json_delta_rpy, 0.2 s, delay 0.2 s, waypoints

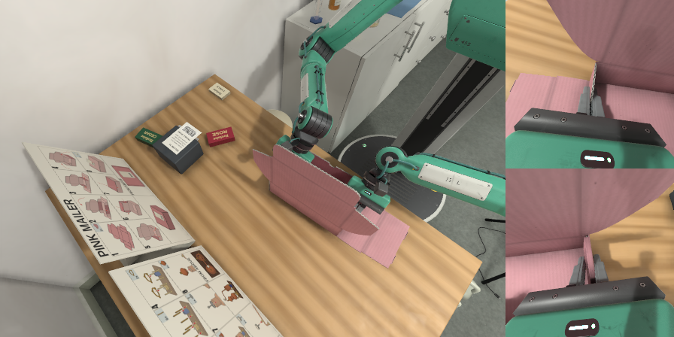R 646 -280 46, 56 -13 -82, 7 -98 20, 17. L 625 -39 36, 74 4 -68, 6 -100 1, 2. Base. Camera 952 -47 770, -33 -37 -87, -68 73 -6

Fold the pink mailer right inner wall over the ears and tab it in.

{"right": {"position": {"x": 1.0, "y": 0.1, "z": -1.6}, "rotation": {"roll": 0.0, "pitch": 0.1, "yaw": 0.0}, "grip": 0.00}, "left": {"position": {"x": 1.0, "y": 0.1, "z": -1.3}, "rotation": {"roll": 0.4, "pitch": -0.4, "yaw": 0.7}, "grip": 0.00}, "base": {"forward": 0.1, "left": 0.0, "turn_left": 0.0}}
